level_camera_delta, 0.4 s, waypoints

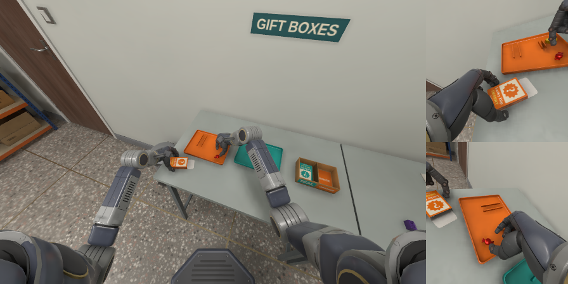R 31 604 471, -24 97 -10, -37 1 93, 16, tips 15 25 124, 15 68 125, 6 43 74, -10 40 66, -22 39 60. L -190 631 421, 32 95 1, 0 1 -100, 70, tips 15 -4 124, 23 -89 125, 6 -90 126, -10 -40 66, -22 -40 59. Base. Head 0 49. Camera 649, 0 75 66, 100 0 0

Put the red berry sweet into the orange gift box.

R500500500500500500501t500500500i500500500m500500500r500501499l500500500 L499501500501500498498t500498500i500503500m500502499r500499500l500500500 B500500500 E501500
